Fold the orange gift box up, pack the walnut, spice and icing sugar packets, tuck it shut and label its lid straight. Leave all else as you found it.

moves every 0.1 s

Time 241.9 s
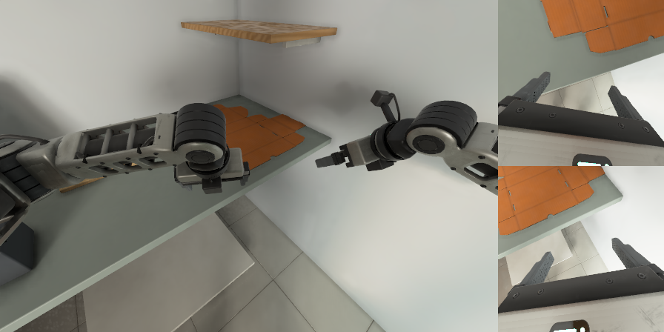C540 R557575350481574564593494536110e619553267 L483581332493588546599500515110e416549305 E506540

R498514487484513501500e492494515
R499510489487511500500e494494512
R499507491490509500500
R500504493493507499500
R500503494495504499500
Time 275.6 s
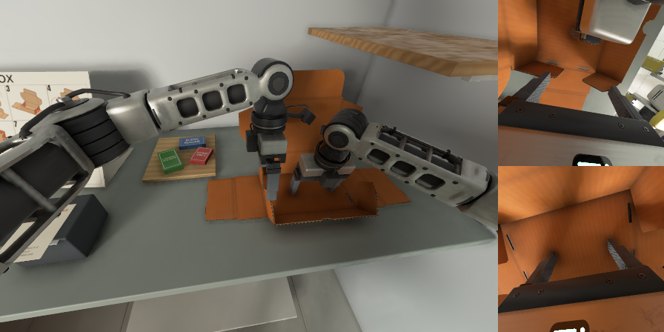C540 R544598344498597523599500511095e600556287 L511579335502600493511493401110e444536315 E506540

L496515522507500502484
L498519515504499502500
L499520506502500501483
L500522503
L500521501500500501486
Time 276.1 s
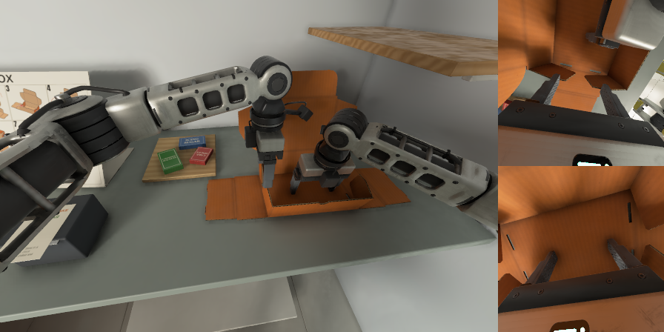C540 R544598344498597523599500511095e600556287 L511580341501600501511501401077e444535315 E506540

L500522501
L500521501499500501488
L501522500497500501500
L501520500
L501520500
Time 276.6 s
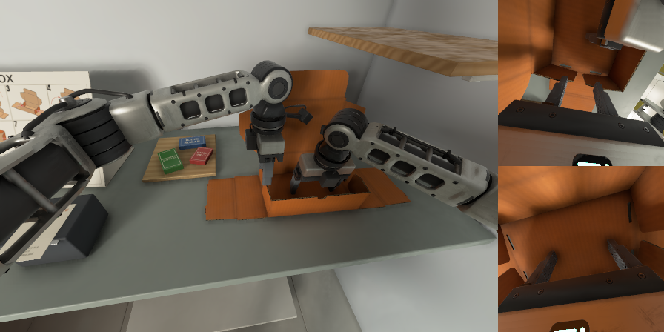C540 R544598344498597523599500511095e600556287 L511582341501600500511500401049e445536315 E506540

hold
hold
R503501499505499501477 L500521500497500500497
R507488501512499501460 L500523500496500500492
R510475504517500502460 L500523500496500501500
R510468505518500502465 L500522500496500501500
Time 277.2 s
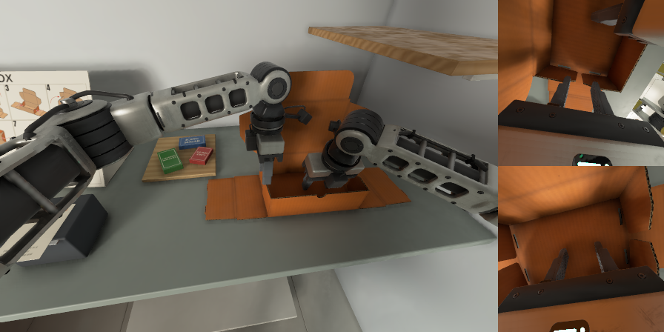C540 R546592344496593538599500512050e606555283 L511582341501600497511497401039e445537314 E506540

R517469506517500502500 L500523500496500501500
R525473507516499502484 L500523500
R537481508513499502500 L499523500497499501500
R546490508509500501493
R550500508503500500500
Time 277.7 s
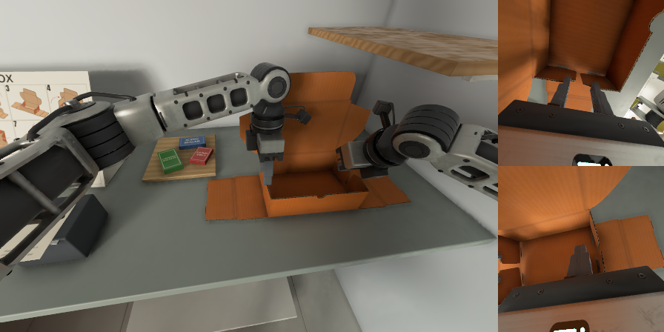C540 R562579347493579561599500512000e619551268 L511582341502600494511494401038e446537314 E506540

R550510508498500500500 L499524501
R549519508493500500500
R547525507490500499500
R546526508487500498500e502496498
R546525507485500498500e498496507
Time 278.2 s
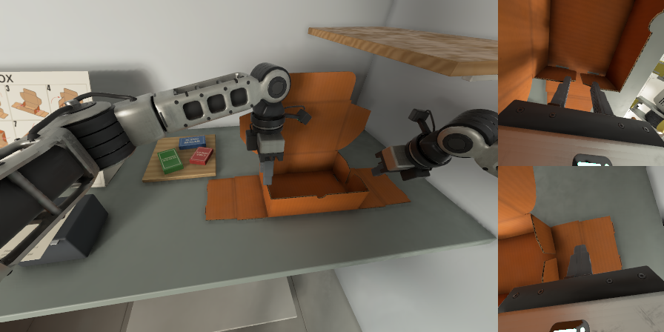C540 R588588350494586550599500513000e625548260 L512582341502600494511493401038e446538315 E506540

R545521507483500498500
R543519507483500498500
R534518506484500498500 L498525501
R523519504486500498500
R507514503491500498500
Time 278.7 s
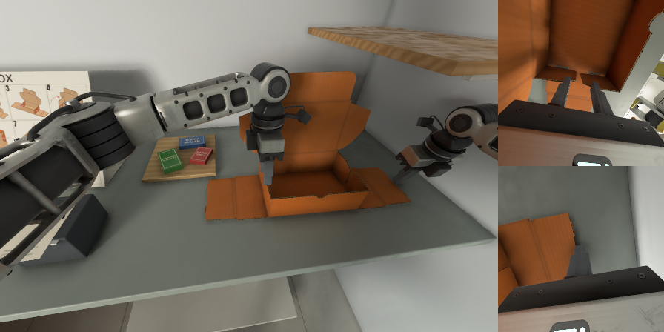C540 R608597353496597523599501513000e620548269 L512582341502600494511494401038e446537314 E506540

R494505502497501500500
R493497501500501504500
R496493501501500510500
R495490501503500514500
R493488501505501516500
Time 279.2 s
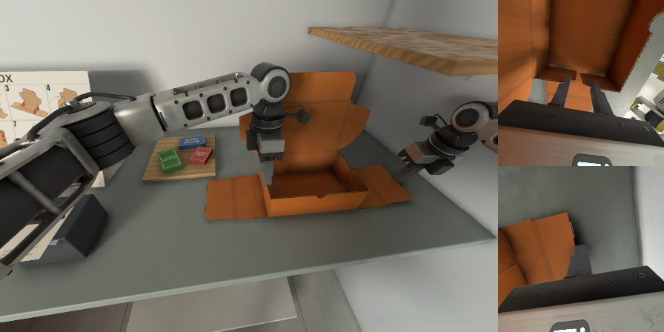C540 R606595353486596524599512512000e620548269 L512582341502600494511493401038e446538314 E506540

R492490501505501514500
R491493501505501512500
R490494500504501510500
R489494500504501510500
R486496500506501508500
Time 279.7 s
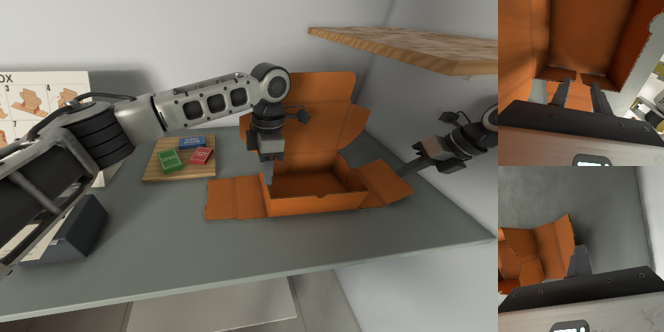C540 R604589352468589534595530511000e623549263 L512582341502600494511493401038e446538314 E506540

R483497500507502506500
R480498500507502506500
R481499501507502506500
R481497501505502506500 L498524500499500502500
R480497502502501505500
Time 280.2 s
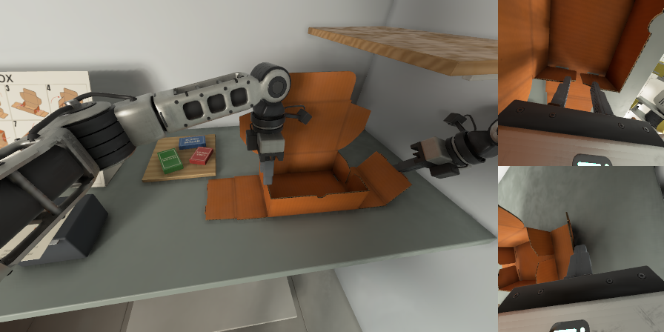C540 R595586351461580547592538511000e626550255 L512582341502600494511494401038e446537314 E506540

R479501503500500503500e500498501
R480506503e499499504
R487515503499499494500e497503506
R496523502498499487500
R501522502499499485500 L497525501
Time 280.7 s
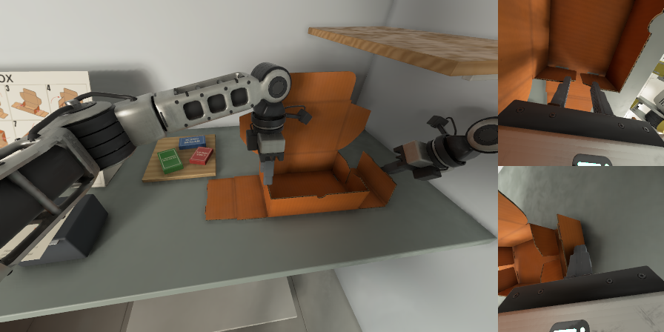C540 R589588352465581546593534511000e625550257 L512582341502600494511494401038e446537314 E506540

R503517501500499486500
R503515500500499487500
R504515500499500487500
R505513501500500487500
R504511501500500487500
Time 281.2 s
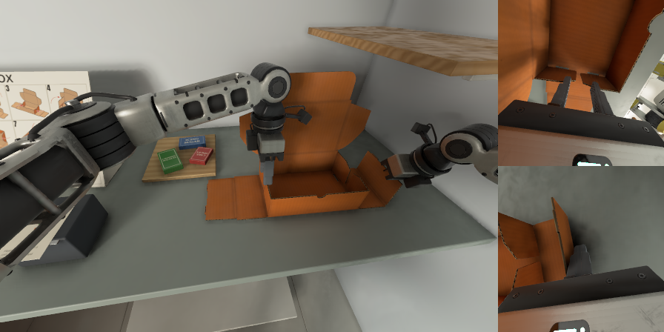C540 R591596351488588546599507512000e624551259 L512582341502600494511494401038e446538314 E506540

R499508501500500492500
R494505501
R492505500
R492504501
R492501501499499505500
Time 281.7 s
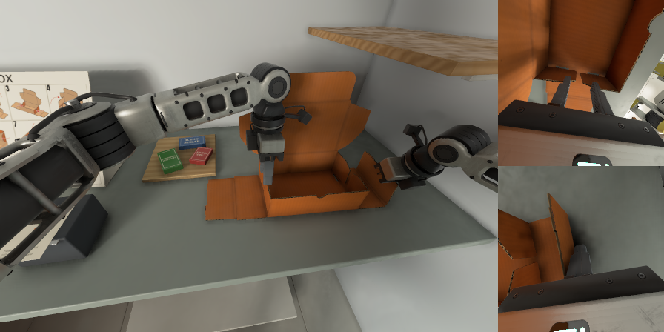C540 R590597351495588547599500511000e623551260 L512583341502600494511494401038e446538314 E506540

R493496501499499510500
R495492501499499514500
R494490501498499516500
R492489501498500517500
R491488500498500517500
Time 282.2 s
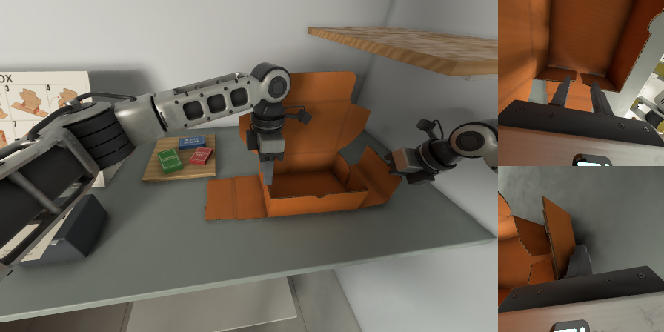C540 R589592350474586544597523511000e624551258 L512582341502600494511494401038e446537314 E506540

R488487500498499518500
R486487500498499517500
R481487499500500513500
R479488499502501508520
R484489500504503504500
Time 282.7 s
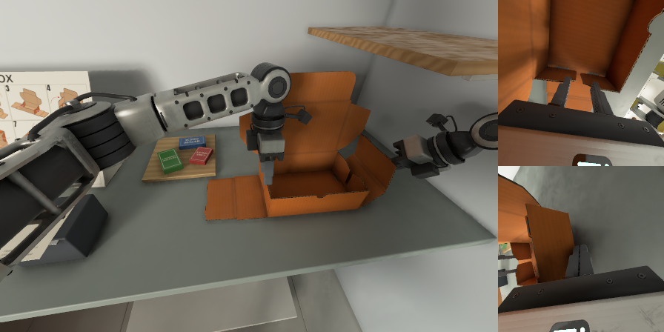C540 R581584349454577545588546511016e625551256 L512582341502600494511494401038e446538314 E506540

R492490502507504502534 L497524500
R497491503508504502500 L497523500
R496493502508504502521e505494489 L498522500
R493496501506503501500e504495491
R488498500504502500500e502498495 L497522501
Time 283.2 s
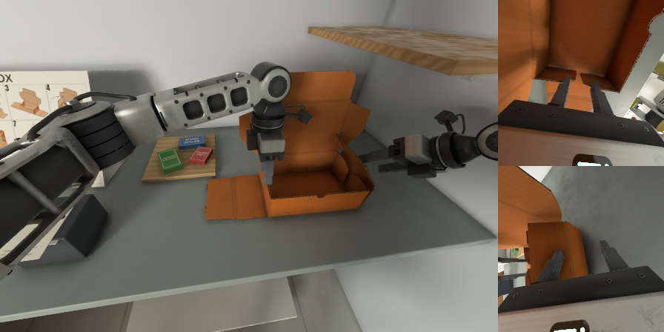C540 R578579349456569558588547511070e628549251 L512582340502600494511494401038e446537314 E506540

R483501499502501500500
R479503499500500500488
R477506499498499498500
R478509500496498496489
R480511500494497493500
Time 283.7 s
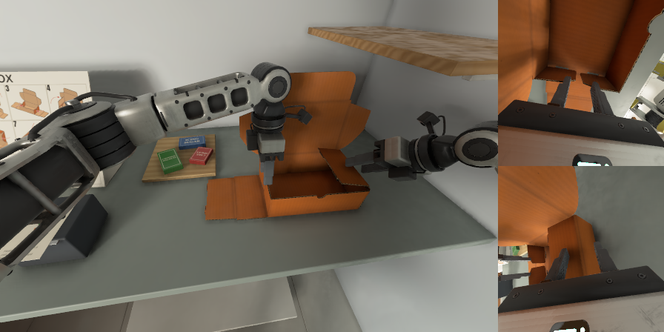C540 R567580348458570558589544511048e626550255 L512582341502600494511493401039e446537314 E506540

R485513500493497490495
R492516501492496488500
R499518502492497486492
R501521502493498485500
R500523502495498485490
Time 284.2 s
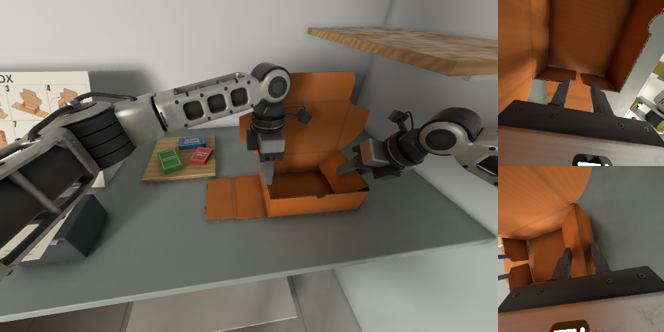C540 R564585347474584548596524511035e621552265 L512582341502600494511494401039e446537315 E506540

R502525502497499485500
R500527502499499486500
R501519501
R501512501499500497500
R501509501498500499500
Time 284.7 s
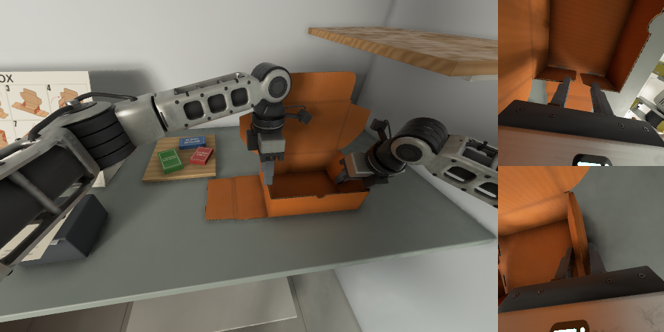C540 R565592348490587547599505512026e618553269 L512582341502600494511494401038e446537315 E506540

hold
hold
hold
L497522501500500502495
R501505501499500500490 L497523501501500502500
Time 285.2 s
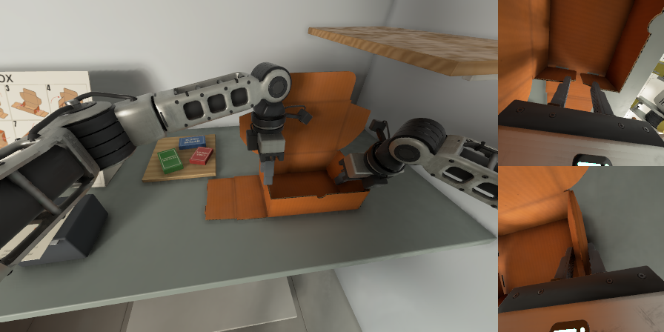C540 R565593348490588547599505512026e618553269 L512583340502600494511494401033e446538314 E506540

R504505502501500497490 L497522502501499502500
R506504502504500496490
R505504502505500497491
R503505502505500499493
R502506502503500500494
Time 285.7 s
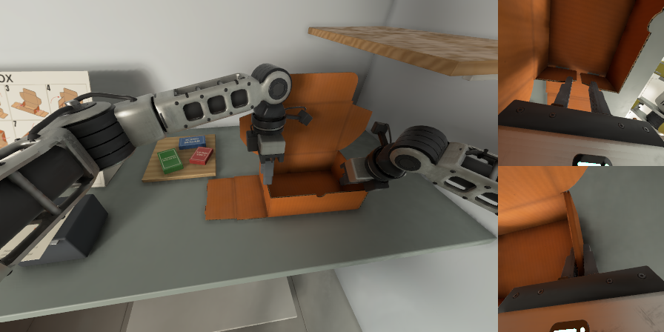C540 R567593348493584553599500512010e619554267 L512583341502600495511495401032e446538314 E506540

R501508502501500500495
R501513501
R500519501
R500525501
R500529501499500500506
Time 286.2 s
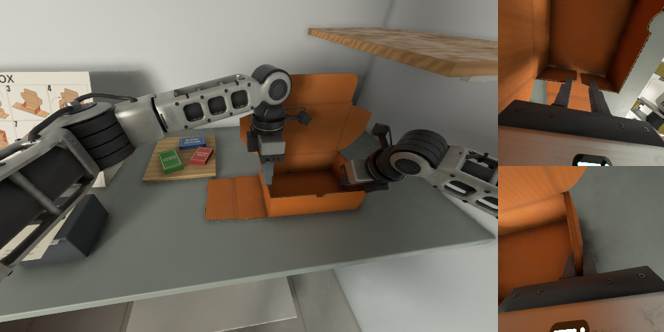C540 R567593348494583555599500512009e620554267 L512583341502600495511495401032e446538315 E506540

R500531501499500500500
hold
R500532501
hold
R500532501
